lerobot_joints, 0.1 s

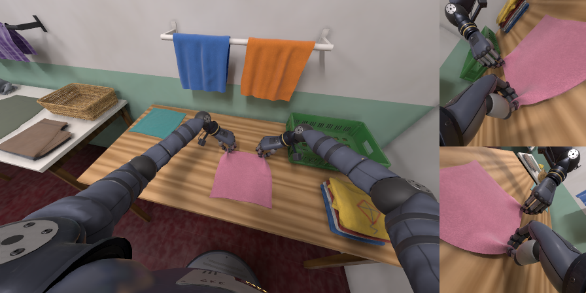R joints 67 25 -81 58 108 -55 -76, 632 -88 41, 15 3 -99, -3 100 3, 2, tips 16 42 122, 21 59 125, 4 58 124, -13 54 122, -28 56 109. L joints 49 21 -43 63 75 -71 -71, 624 103 41, 16 -2 -99, -3 100 -3, 2, tips 16 -42 122, 21 -59 125, 4 -58 125, -12 -56 122, -28 -58 109. Torso joints 697. Base. Head 14 48. Camera 128 19 627, 65 16 -74, 24 -97 0
{"right_j1.pos": 67.1, "right_j2.pos": 24.9, "right_j3.pos": -80.5, "right_j4.pos": 57.7, "right_j5.pos": 107.8, "right_j6.pos": -55.2, "right_j7.pos": -76.4, "right_grip.pos": 2, "right_thumb_x.pos": 16.2, "right_thumb_y.pos": 41.8, "right_thumb_z.pos": 122.4, "right_index_x.pos": 21.3, "right_index_y.pos": 59.1, "right_index_z.pos": 125.2, "right_middle_x.pos": 3.9, "right_middle_y.pos": 58.2, "right_middle_z.pos": 124.5, "right_ring_x.pos": -12.8, "right_ring_y.pos": 54.2, "right_ring_z.pos": 121.7, "right_little_x.pos": -27.8, "right_little_y.pos": 56.4, "right_little_z.pos": 109.4, "left_j1.pos": 49.0, "left_j2.pos": 20.6, "left_j3.pos": -42.9, "left_j4.pos": 63.5, "left_j5.pos": 75.5, "left_j6.pos": -71.0, "left_j7.pos": -70.7, "left_grip.pos": 2, "left_thumb_x.pos": 16.4, "left_thumb_y.pos": -42.2, "left_thumb_z.pos": 122.1, "left_index_x.pos": 21.1, "left_index_y.pos": -59.4, "left_index_z.pos": 124.9, "left_middle_x.pos": 4.1, "left_middle_y.pos": -58.3, "left_middle_z.pos": 124.5, "left_ring_x.pos": -12.4, "left_ring_y.pos": -55.8, "left_ring_z.pos": 121.6, "left_little_x.pos": -27.9, "left_little_y.pos": -57.7, "left_little_z.pos": 109.0, "t1.pos": 697.0, "forward.pos": 0.0, "left.pos": 0.0, "turn_left.pos": 0.0, "pan.pos": 13.9, "tilt.pos": 48.1}

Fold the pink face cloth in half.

{"right_j1.pos": 67.9, "right_j2.pos": 31.4, "right_j3.pos": -81.8, "right_j4.pos": 71.1, "right_j5.pos": 102.9, "right_j6.pos": -48.7, "right_j7.pos": -70.6, "right_grip.pos": 0, "right_thumb_x.pos": 16.1, "right_thumb_y.pos": 50.5, "right_thumb_z.pos": 119.2, "right_index_x.pos": 20.6, "right_index_y.pos": 51.3, "right_index_z.pos": 122.5, "right_middle_x.pos": 4.0, "right_middle_y.pos": 55.4, "right_middle_z.pos": 123.4, "right_ring_x.pos": -12.8, "right_ring_y.pos": 54.8, "right_ring_z.pos": 121.7, "right_little_x.pos": -27.8, "right_little_y.pos": 56.1, "right_little_z.pos": 109.4, "left_j1.pos": 45.6, "left_j2.pos": 25.2, "left_j3.pos": -42.3, "left_j4.pos": 76.3, "left_j5.pos": 72.2, "left_j6.pos": -68.0, "left_j7.pos": -66.4, "left_grip.pos": 0, "left_thumb_x.pos": 16.4, "left_thumb_y.pos": -49.8, "left_thumb_z.pos": 119.7, "left_index_x.pos": 20.5, "left_index_y.pos": -52.3, "left_index_z.pos": 122.9, "left_middle_x.pos": 4.1, "left_middle_y.pos": -55.8, "left_middle_z.pos": 123.6, "left_ring_x.pos": -12.4, "left_ring_y.pos": -54.3, "left_ring_z.pos": 121.6, "left_little_x.pos": -27.9, "left_little_y.pos": -57.1, "left_little_z.pos": 109.0, "t1.pos": 698.5, "forward.pos": 0.1, "left.pos": 0.0, "turn_left.pos": 0.0, "pan.pos": 13.8, "tilt.pos": 48.1}
